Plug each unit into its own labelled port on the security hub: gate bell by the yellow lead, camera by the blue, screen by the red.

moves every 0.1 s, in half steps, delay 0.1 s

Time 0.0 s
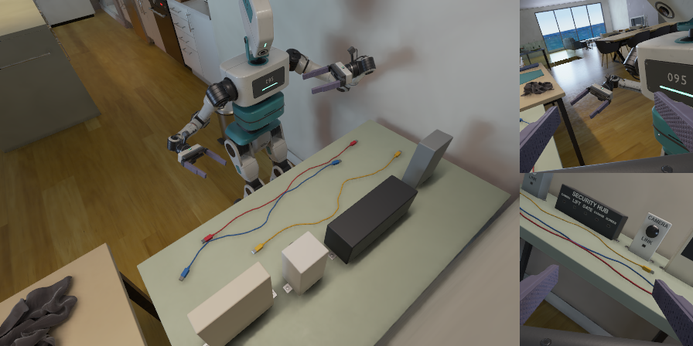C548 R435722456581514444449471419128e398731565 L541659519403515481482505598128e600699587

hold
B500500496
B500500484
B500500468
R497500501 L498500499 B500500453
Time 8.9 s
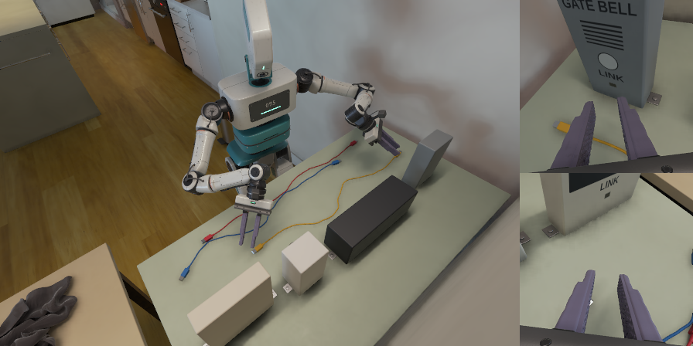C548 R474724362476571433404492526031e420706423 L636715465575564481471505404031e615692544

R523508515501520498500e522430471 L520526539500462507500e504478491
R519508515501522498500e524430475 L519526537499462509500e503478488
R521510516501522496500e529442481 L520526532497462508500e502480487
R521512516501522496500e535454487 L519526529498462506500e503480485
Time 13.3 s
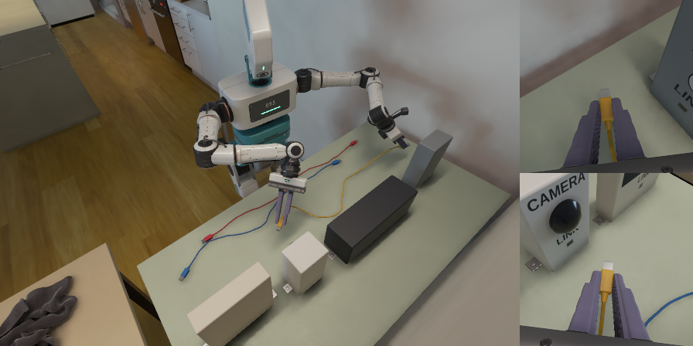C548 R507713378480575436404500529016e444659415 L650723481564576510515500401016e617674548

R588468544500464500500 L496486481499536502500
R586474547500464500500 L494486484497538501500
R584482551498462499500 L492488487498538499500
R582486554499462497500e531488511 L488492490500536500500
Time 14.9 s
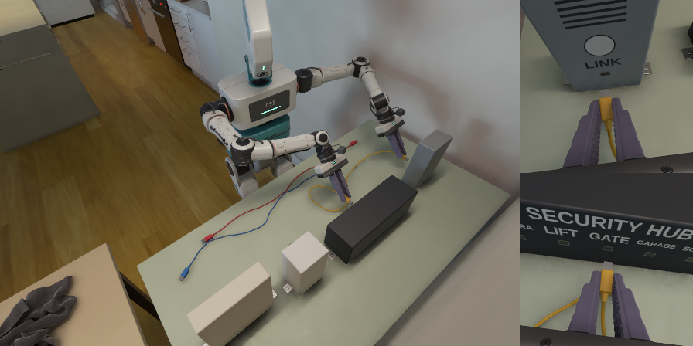C548 R573728410540575447420500440016e474667424 L645728466540576449421500439016e613674576

R512502482 L514502483500500500500
hold
hold
hold
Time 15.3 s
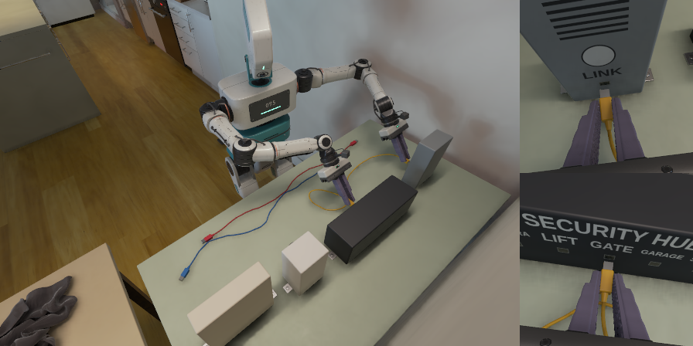C548 R575728407541574447421500439016e475669425 L648729463539576448421500439016e614675572

R502500494 L502500494
R507500490500502500500 L506498487
R508502491 L508498488
R507500493 L508500491
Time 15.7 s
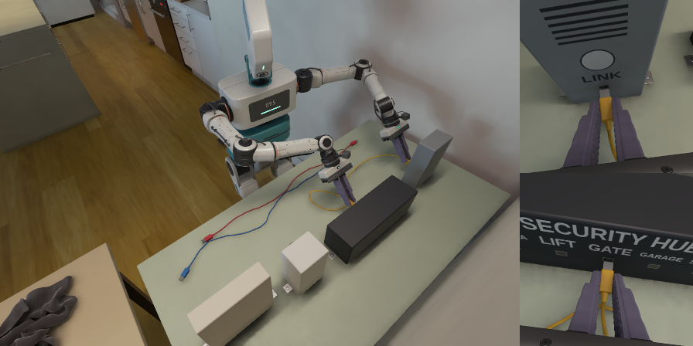C548 R576728406540574446420500440016e476669425 L649728461539576448421500439016e615675571

R506498492 L506500492
R508500488 L507500490
R513500484498500499500 L511500483498500499500
R516498479 L516500479497500498500
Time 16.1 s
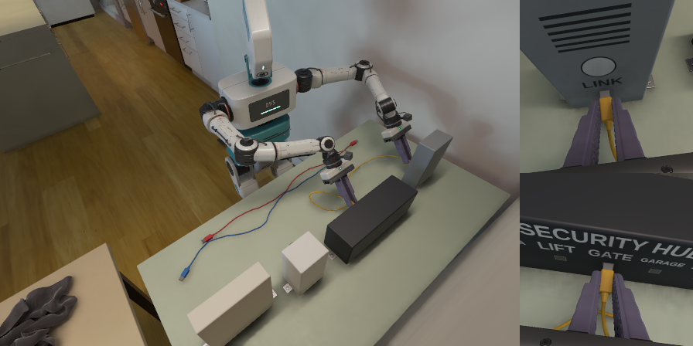C548 R577728404540574447420500440016e477669426 L650728459539576449421500439016e615675569

R517498475498500496500 L517500478
R518498476494500494500 L518498476495502497500
R518498476 L518500476
R512498482
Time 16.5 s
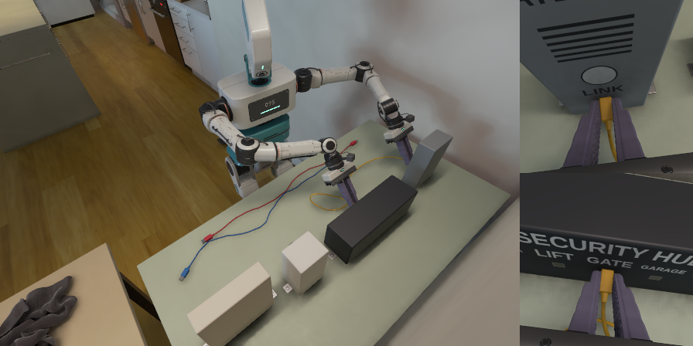C548 R579728403540574446420500440016e478670427 L651728457539576448420500439016e616675566

hold
hold
R506498492498500499500 L507500493497500498500
R501500498500500500500e498492499 L500500500498500499500
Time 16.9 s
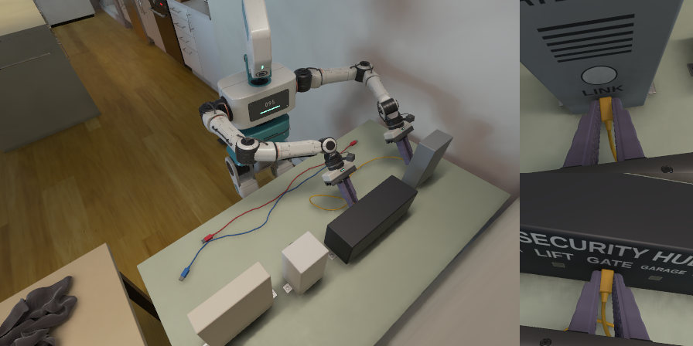C548 R579728403540574446420500440016e478670427 L651728457539576448420500439016e616675566

R500500500e498492499 L499500502500500500500
R498500499
hold
hold
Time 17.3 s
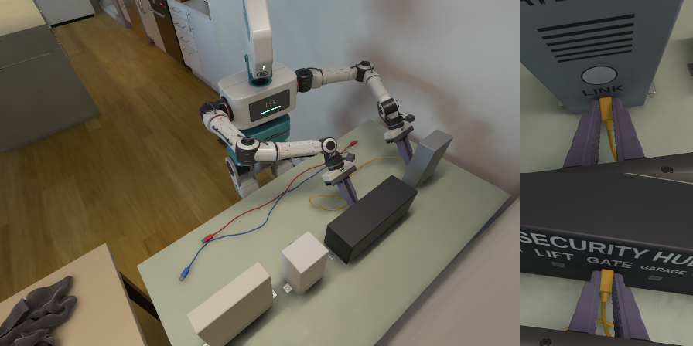C548 R579728403540574446420500440016e478669427 L651728457539576448420500439016e616675567

hold
hold
hold
hold
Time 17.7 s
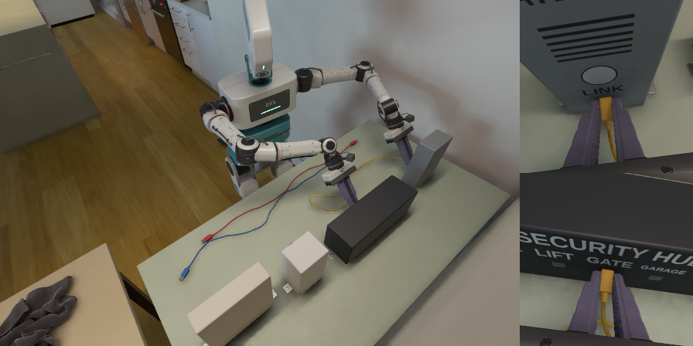C548 R579728403541574446420500440016e478669427 L651728457539576448420500439016e616675567

R497500501500500500515 L499500502500500500511
hold
hold
hold
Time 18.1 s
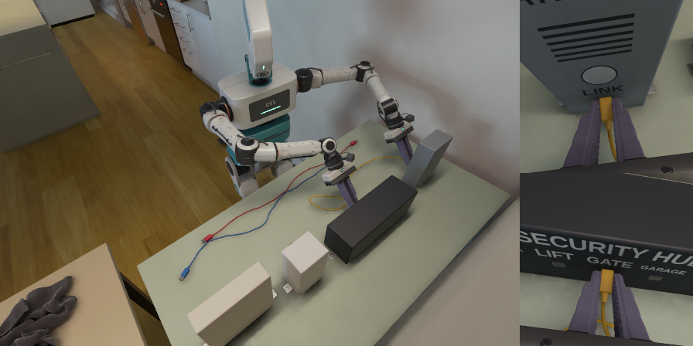C548 R579728402541574446420500439016e477669426 L651728457539576448420500439016e616675567

hold
hold
R493488503 L499494502
R480468508500502500500 L494482506
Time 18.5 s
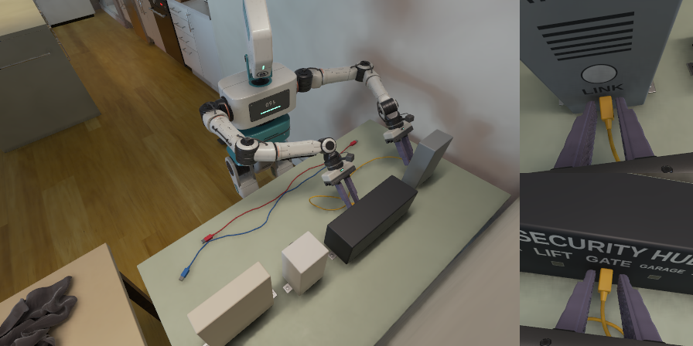C548 R578728403541574446420500440031e477669426 L651729458539576448420500439027e616675567

R460452507500506500500 L485474512500496500500
R437444501500510500500 L480472516500494500500
R420444490500516500500 L473472518500492500500
R408448483500518500500 L463472519500486500500
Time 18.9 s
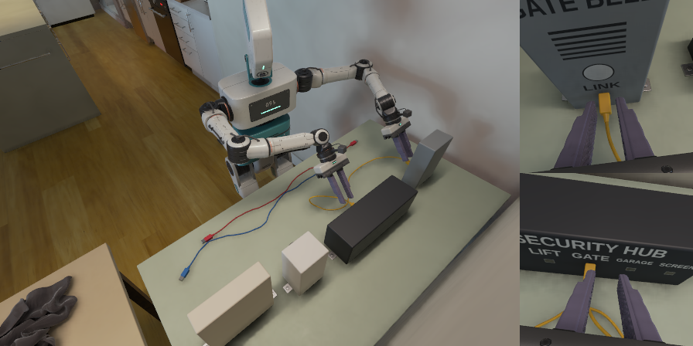C548 R567718403538574444417500444031e471663423 L648723461541576449422500437027e615674569

R401458475502520501500 L456478519502482501500
R397468470502520501500e430472483 L452484518502480501500
R396478465502518501500e461482493 L451490516502478501500e504490483
R393486463501518503500e421488486 L451494513502478501500
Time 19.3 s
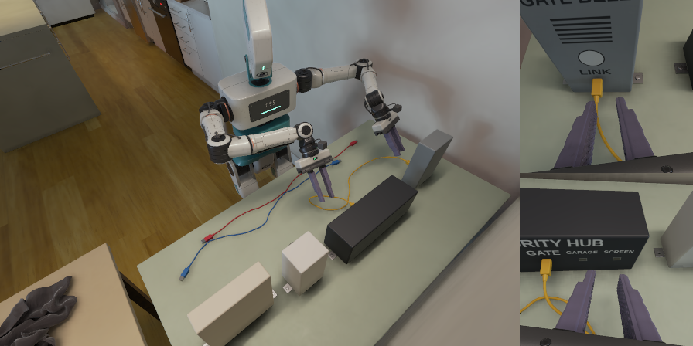C548 R546709398530574439410500456031e456657418 L638719465547576456432500427027e615673569

R392492460500518500500 L450498510502478501500
R394494461500518500500 L445504511502478501500
R397498460502518501500 L446504510500478500500
R397500460502516501500 L446504510502478501500
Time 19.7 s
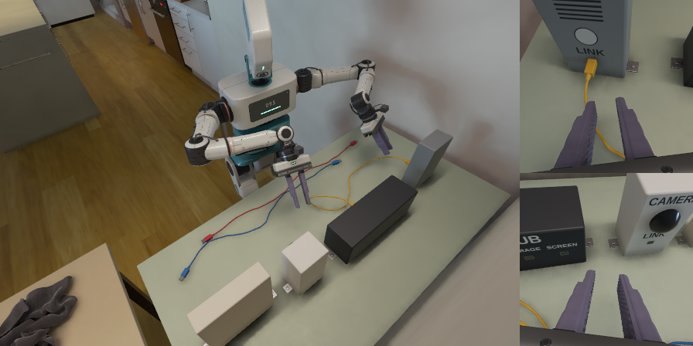C548 R523707390522574436405501469031e438656416 L626718467554577464445500417027e616672563

R395502459499516502500e416506507 L444504509502478501500
R395502459499518502500e417504513 L441506509502478501500
R397504460500518500500e420510516 L441508509502478501500
R397504460502516501500e419512521 L441508509501478503500
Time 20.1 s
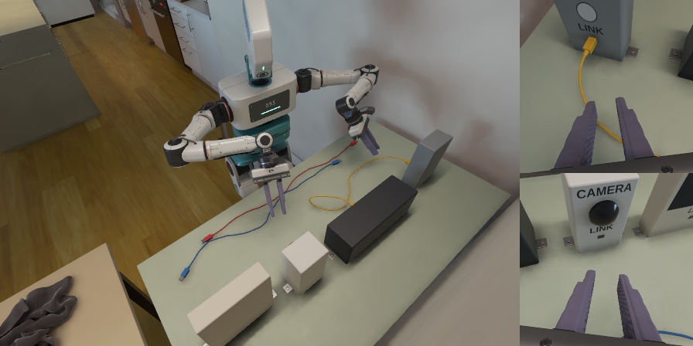C548 R500707381513574434402501481031e419658417 L614719469558577474459500409027e617672550

R397506460502516501500e421514525 L440508508501478503500e490482431
R397506460499516502500e425516530 L440510508502478501500e488470425
R397508460499516502500e429518532 L441508506502478501500e480462425
R397510460500516500500e434518535 L440510508502478501500e476460427
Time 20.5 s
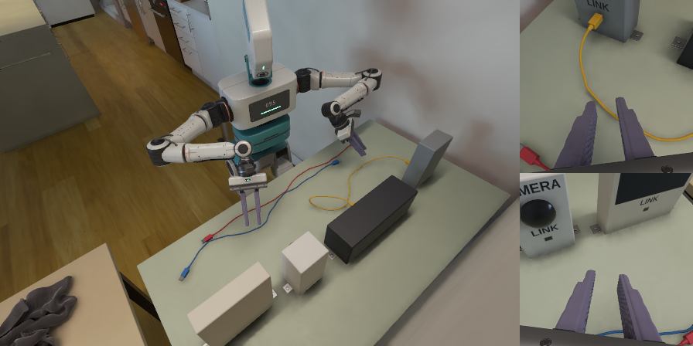C548 R477709372505574433400500492031e401661423 L601721471561578484475500403027e615668535

R397512460500516500500 L440510508499478502500e469462427
R397512460500516500500 L440512508499478502500e468460433
R397516460500518500500 L442514507501478503500e459462432
R398520462499518502500 L444516509501478503500e457462438
